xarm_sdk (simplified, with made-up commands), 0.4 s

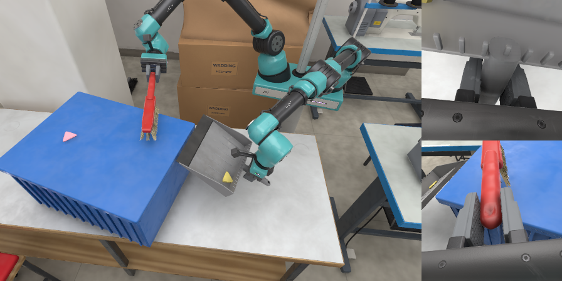R 647 -566 1120, 93 35 -13, 36 -93 9, 22. L 799 -138 886, -2 -32 -95, -100 6 0, 22. Camera 1353 -130 1668, -64 -19 -75, -30 96 1
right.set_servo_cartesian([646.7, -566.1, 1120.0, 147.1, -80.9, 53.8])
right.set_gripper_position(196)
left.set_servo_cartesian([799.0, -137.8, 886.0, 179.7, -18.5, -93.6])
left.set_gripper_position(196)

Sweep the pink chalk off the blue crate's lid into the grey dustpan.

right.set_servo_cartesian([668.0, -668.5, 1120.1, 143.8, -81.5, 51.4])
right.set_gripper_position(1)
left.set_servo_cartesian([799.1, -138.0, 886.7, 179.7, -19.0, -93.6])
left.set_gripper_position(1)
